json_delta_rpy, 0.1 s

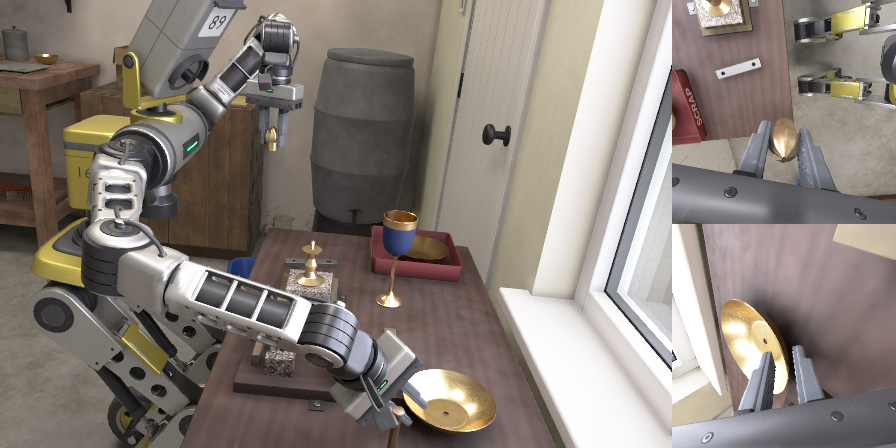R 557 -506 36, 60 35 -72, -63 -36 -69, 20. L 275 37 262, 0 1 -100, -94 33 1, 28. Base. Camera 430 -1142 550, 0 93 -37, 100 4 9

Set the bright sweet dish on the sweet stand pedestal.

{"right": {"position": {"x": 1.3, "y": 0.7, "z": -2.6}, "rotation": {"roll": 0.2, "pitch": 0.1, "yaw": 0.2}}, "left": {"grip": 0.00}}
